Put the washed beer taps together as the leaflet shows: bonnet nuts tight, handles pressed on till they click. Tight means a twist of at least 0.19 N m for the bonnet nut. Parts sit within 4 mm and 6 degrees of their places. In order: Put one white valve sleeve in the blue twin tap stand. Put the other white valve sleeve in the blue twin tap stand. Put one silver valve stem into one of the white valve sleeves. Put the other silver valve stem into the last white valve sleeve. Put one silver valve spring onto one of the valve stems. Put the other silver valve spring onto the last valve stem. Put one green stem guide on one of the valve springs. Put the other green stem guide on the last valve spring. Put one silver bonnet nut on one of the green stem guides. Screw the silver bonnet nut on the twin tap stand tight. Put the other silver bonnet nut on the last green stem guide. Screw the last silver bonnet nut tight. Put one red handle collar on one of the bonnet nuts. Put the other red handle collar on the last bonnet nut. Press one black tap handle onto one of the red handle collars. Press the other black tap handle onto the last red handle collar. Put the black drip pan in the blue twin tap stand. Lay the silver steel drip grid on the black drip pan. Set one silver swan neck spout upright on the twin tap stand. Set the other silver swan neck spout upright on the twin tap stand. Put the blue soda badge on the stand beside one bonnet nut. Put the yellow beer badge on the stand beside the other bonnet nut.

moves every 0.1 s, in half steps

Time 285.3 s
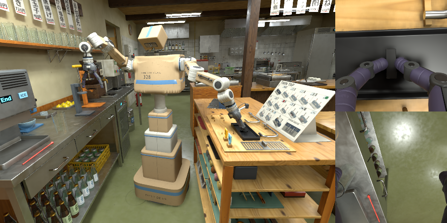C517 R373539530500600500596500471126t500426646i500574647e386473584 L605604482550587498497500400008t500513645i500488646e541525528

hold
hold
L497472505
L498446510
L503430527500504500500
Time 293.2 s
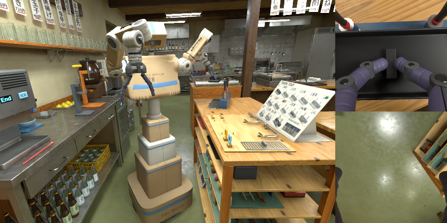C517 R463539442500600500587500548126t500426646i500574647e433473489 L608551659547586481460501408008t500513645i500488646e576459630

L497528504t500479489i500529485
L495544503
L495548503
L495542503
L495528503
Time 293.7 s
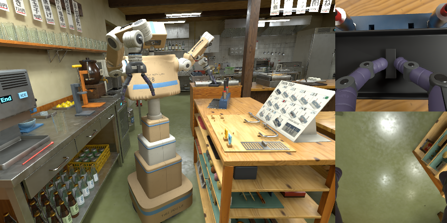C517 R463539442500600500587500548126t500426646i500574647e433473489 L608563659547586480460501408008t500512645i500488647e580466635

L496516501
hold
hold
hold
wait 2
L498498502
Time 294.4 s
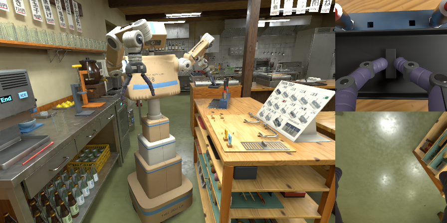C517 R463539442500600500587500548126t500426646i500574647e433473489 L608565660547586481460501408008t500512645i500488647e581467636

hold
L498496500
hold
hold
L500520500500500502500e523526496
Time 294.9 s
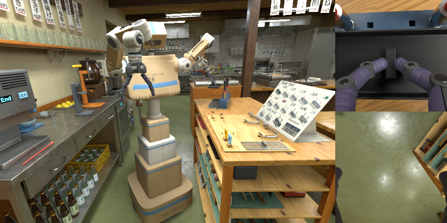C517 R463539442500600500587500548126t500426646i500574647e433473489 L609566659547586481460501408008t500512645i500488647e581467636

L500544498501500504500e539548500
L503560496503500505500e539554500
L503564495503500505500e535554499
L501568494503498507500e531556498
L501564496503498507500e527552497
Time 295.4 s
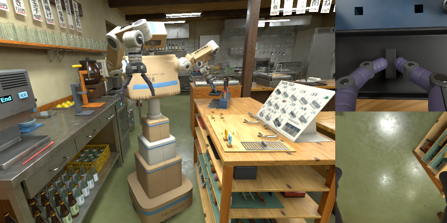C517 R463539442500600500587500548126t500426646i500574647e433473489 L610584658542589482461500408008t500512645i500488647e591482637

L501564496503498507500t500481490i500530483e523550498
L501566496501498506500e518550504
L498556500502500502500e511540508
L498542502502500500500e509534504
L496526499e508528500
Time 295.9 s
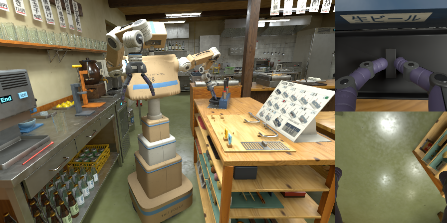C517 R463539442500600500587500548126t500426646i500574647e433473489 L611600657538591484461500408008t500512645i500488647e596495638

L496516501
L500508508
L504500513
L500500508504500499500
L498504502509500496500
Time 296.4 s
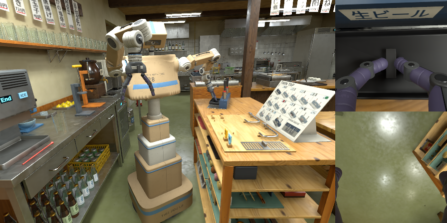C517 R463539442500600500587500548126t500426646i500574647e433473489 L611603659539591486461502408008t500512645i500488646e596498639

L503502496
L509500494501500496500
L505502497496500489500
L496506501491500482500
L494506501493500486500
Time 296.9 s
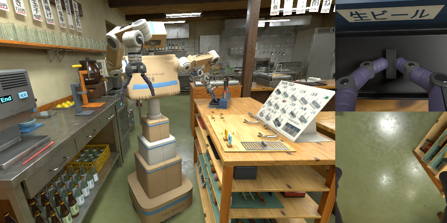C517 R463539442500600500587500548126t500426646i500574647e433473489 L612605658547587484462504408008t500512645i500488646e596501642

L492502500
L492498498500500498500
L494498499
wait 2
L496500501t500490496i500516493
Lt500499500i500501500
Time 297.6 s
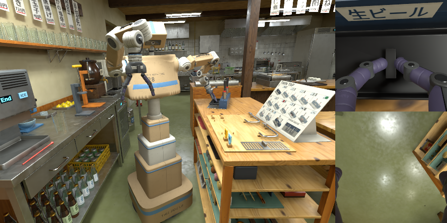C517 R463539442500600500587500548126t500426646i500574647e433473489 L612605658549586484462504408009t500512645i500487647e595503643

Lt500502500i500498500
Lt500504500i500497500
Lt500509500i500492499
Lt500511501i500492500
Lt500512502i500494500
Lt500510502i500498500
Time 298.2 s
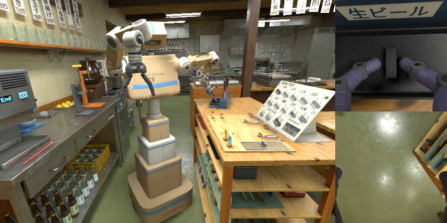C517 R463539442500600500587500548126t500426646i500574647e433473489 L612605658549586484462504408025t500520645i500478647e595503643

Lt500509502
hold
Lt500507502
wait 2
L498474500t500505502
L498446500
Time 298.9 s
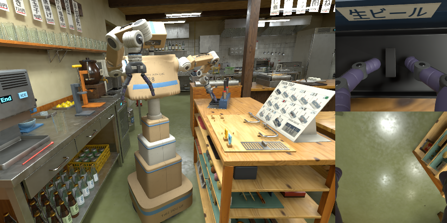C517 R463539442500600500587500548126t500426646i500574647e433473489 L612603658548586484462504408034t500528647i500478646e596502642

L498418500t500496500e500446471
L496400499t500493499e492424470
L496392501498502500500e478408475
L498388502498506500500e468404475
L500392502498510502500e462410476
